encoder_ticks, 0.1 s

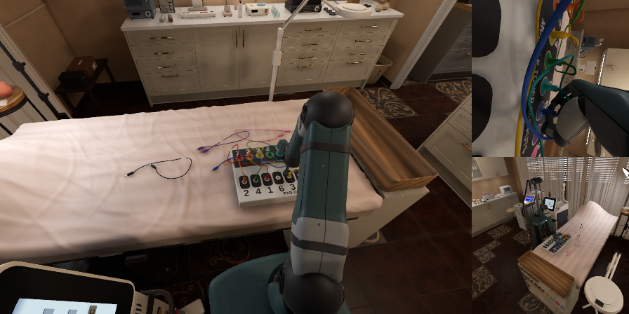R joints 22 48 111 -39 -63, 630 -253 65, 31 -70 -64, 92 40 0, 0, tips 17 36 106, 19 58 108, 6 44 67. Torso joints 620. Base. Head -12 49. Camera 16 156 798, 64 -14 -75, -21 -98 0
2296,2597,3314,1609,1330,0,17,36,106,19,58,108,6,44,67,620,0,0,2048,1908,2605

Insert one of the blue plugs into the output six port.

2299,2581,3306,1660,1364,10,18,28,107,18,65,108,6,44,74,620,0,0,2048,1908,2604
